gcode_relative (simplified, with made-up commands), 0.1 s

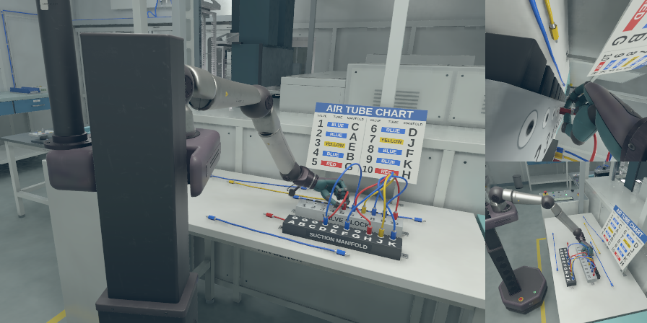R 496 -506 51, -61 -58 -53, 64 -76 10, 1, tips 12 35 107, 19 57 109, 7 45 63, -10 43 56, -22 42 51. Base. Camera -659 -224 554, 95 8 -29, 9 -100 2

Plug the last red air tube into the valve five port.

G91 G1 X0.8 Y-0.2 Z-0.5 A0.0 B0.0 C0.0 S4.4
M100 (thumb) 0.0 -2.1 0.1
M100 (index) 0.1 2.1 0.2
